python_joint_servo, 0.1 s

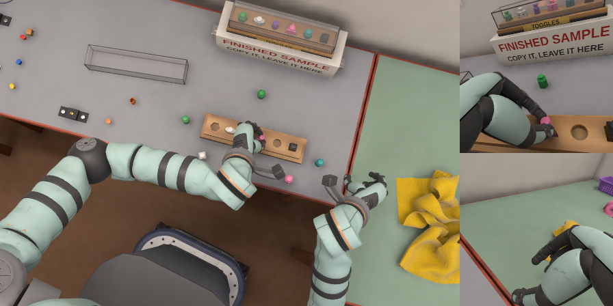R joints 27 19 -6 119 32 -118 120, 540 -253 83, 43 28 -86, 54 -84 0, 24, tips 13 14 105, 13 64 105, 6 36 62. L joints 59 16 -57 98 49 -124 166, 528 -28 48, 32 -35 -88, -73 -69 1, 2, tips 13 -28 104, 14 -49 105, 6 -37 58. Torso joints 214. Base. Camera 332 -52 1070, 13 7 -99, 45 -90 0
right.servo_j([0.465, 0.325, -0.105, 2.083, 0.567, -2.054, 2.089])
right.gripper.move(0.024)
right.move_thumb(0.013, 0.014, 0.105)
right.move_index(0.013, 0.064, 0.105)
right.move_middle(0.006, 0.036, 0.062)
left.servo_j([1.033, 0.275, -0.999, 1.704, 0.862, -2.166, 2.889])
left.gripper.move(0.002)
left.move_thumb(0.013, -0.028, 0.104)
left.move_index(0.014, -0.049, 0.105)
left.move_middle(0.006, -0.037, 0.058)
torso.move(0.214)
base.move(0.000, 0.000, 0.000)

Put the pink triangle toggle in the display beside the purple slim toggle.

right.servo_j([0.464, 0.326, -0.106, 2.081, 0.565, -2.051, 2.089])
right.move_index(0.013, 0.065, 0.105)
right.move_middle(0.006, 0.037, 0.062)
left.servo_j([1.010, 0.260, -0.980, 1.700, 0.829, -2.161, 2.861])
left.gripper.move(0.000)
left.move_thumb(0.013, -0.032, 0.104)
left.move_index(0.014, -0.045, 0.104)
